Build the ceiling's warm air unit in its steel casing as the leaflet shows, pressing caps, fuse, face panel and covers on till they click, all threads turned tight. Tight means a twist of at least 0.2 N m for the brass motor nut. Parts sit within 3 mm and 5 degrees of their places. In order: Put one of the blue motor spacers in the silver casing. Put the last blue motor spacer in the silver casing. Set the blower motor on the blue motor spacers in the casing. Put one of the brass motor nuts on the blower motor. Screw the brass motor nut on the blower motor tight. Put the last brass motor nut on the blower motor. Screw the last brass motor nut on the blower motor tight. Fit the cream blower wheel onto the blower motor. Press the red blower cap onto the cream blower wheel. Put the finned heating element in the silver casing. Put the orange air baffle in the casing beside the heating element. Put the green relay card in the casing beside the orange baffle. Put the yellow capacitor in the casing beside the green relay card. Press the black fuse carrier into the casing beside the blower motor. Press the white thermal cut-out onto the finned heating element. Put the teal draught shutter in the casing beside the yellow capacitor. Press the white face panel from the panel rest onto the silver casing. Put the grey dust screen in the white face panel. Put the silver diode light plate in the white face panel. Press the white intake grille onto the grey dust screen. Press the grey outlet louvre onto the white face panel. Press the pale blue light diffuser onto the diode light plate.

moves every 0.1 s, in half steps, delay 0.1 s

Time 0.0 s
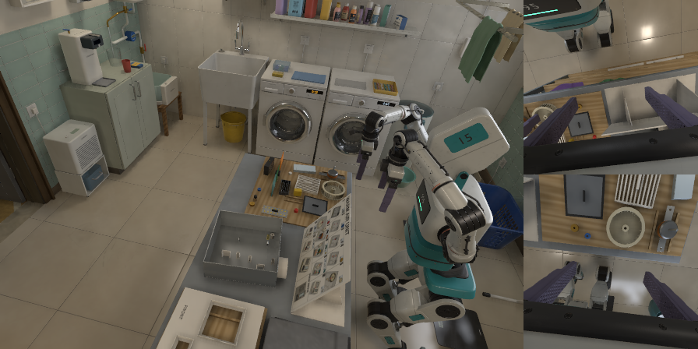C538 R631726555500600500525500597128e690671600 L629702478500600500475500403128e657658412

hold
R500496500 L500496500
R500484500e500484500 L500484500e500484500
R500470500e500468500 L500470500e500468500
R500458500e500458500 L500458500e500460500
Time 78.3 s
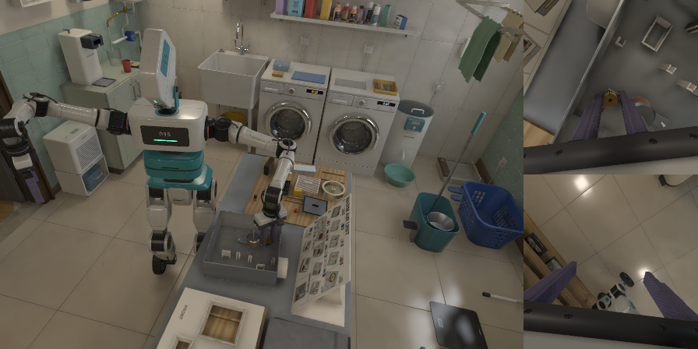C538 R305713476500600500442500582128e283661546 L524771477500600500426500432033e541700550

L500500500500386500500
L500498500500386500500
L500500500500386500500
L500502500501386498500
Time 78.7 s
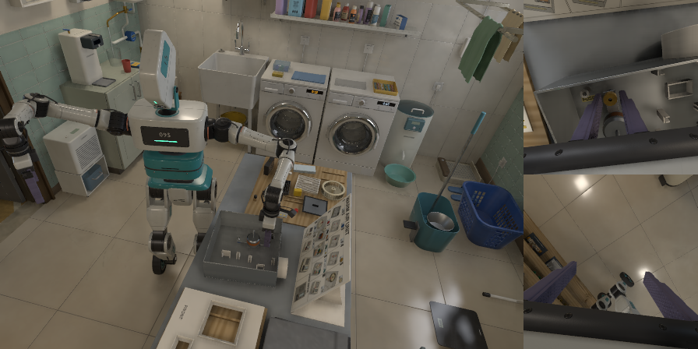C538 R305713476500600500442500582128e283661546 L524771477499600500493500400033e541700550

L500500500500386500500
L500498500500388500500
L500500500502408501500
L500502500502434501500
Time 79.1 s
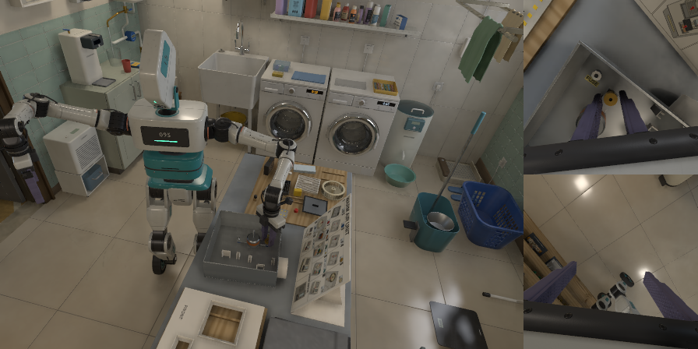C538 R305713476500600500442500582128e283661546 L524771477500600500570500428033e541700551

L500500500500464500500
hold
hold
L500500500500500500500
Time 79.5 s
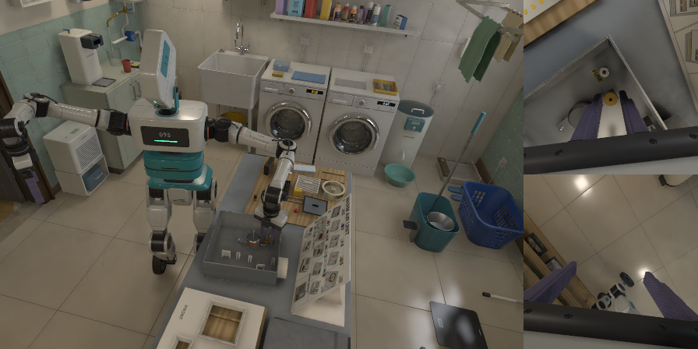C538 R305713476500600500442500582128e283661546 L524771477500600500584500446033e541700550

hold
hold
L500500500500500500467
hold
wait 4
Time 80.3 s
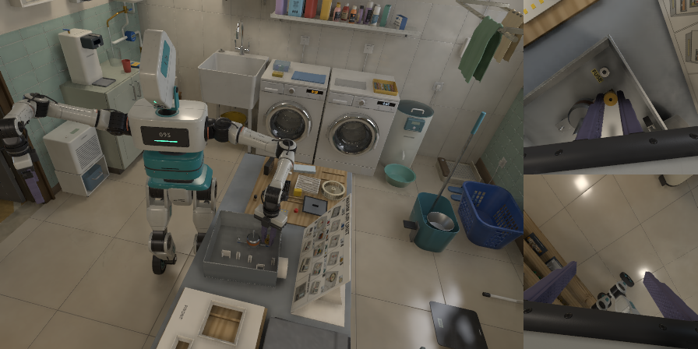C538 R305713476500600500442500582128e283661546 L524771477500600500584500446025e541700550

L500500500500506500500
L500500500500530500500
L500500500500560500500
L500500500500586500500
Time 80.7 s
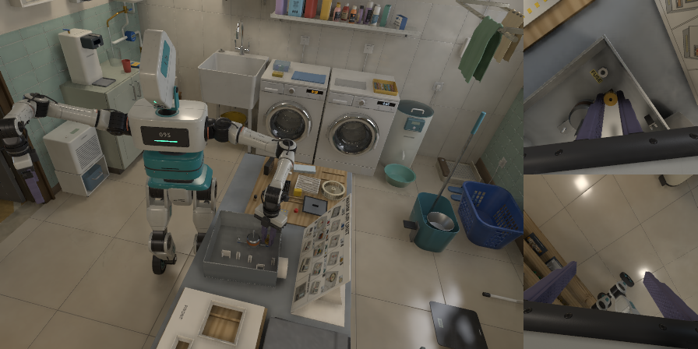C538 R305713476500600500442500582128e283661546 L524771477500600500579500438025e541700550

L500500500500604500500e500494500
L500500500500614500500
L500500500500614500500
L500500500500614500500
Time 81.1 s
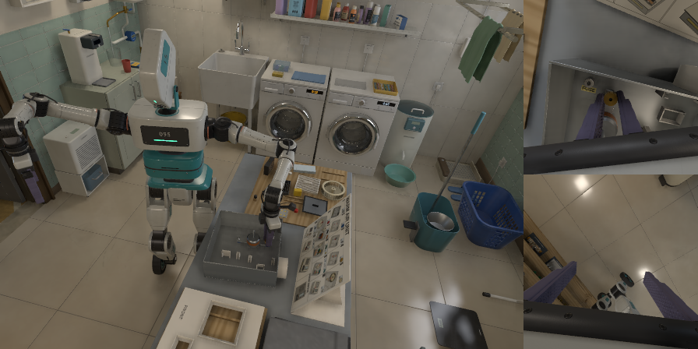C538 R305713476500600500442500582128e283661546 L524771477500600500505500400025e541700550

L501500498500616500500
L501500498500616500500
L501500498500614500500
L501500498500614500500
